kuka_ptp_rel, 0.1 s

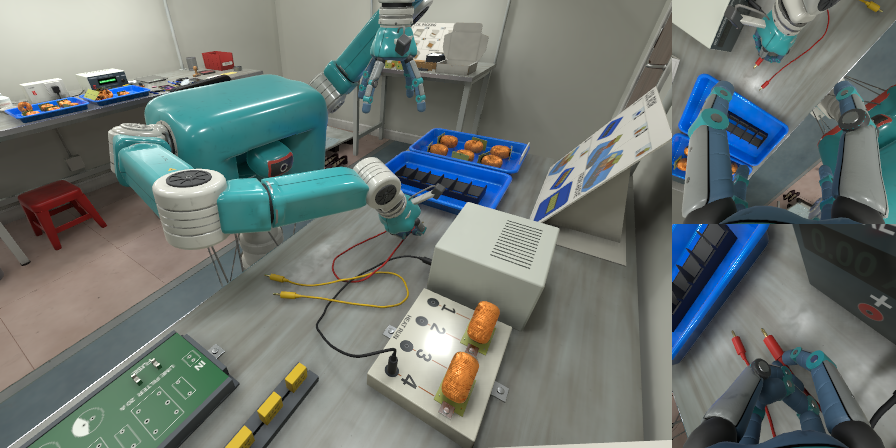R joints 96 30 -79 83 -76 48 -25, 507 92 33, 5 62 -79, 7 -79 -61, 0, tips 0 16 98, 7 0 122, 0 -15 76, -9 0 122. L joints 141 53 -93 89 -44 97 -26, 402 118 294, 0 0 -100, 0 -100 0, 126, tips 0 73 123, 73 0 123, 0 -73 123, -73 0 123. Torso joints 278. Base. Camera 798 -442 469, -58 58 -58, 72 69 -2

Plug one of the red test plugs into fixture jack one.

R: PTP_REL {A1 0.00, A2 2.19, A3 0.84, A4 1.88, A5 -1.72, A6 -0.40, A7 -6.31}
L: PTP_REL {A1 0.02, A2 0.03, A3 0.01, A4 0.05, A5 0.01, A6 -0.01, A7 0.02}
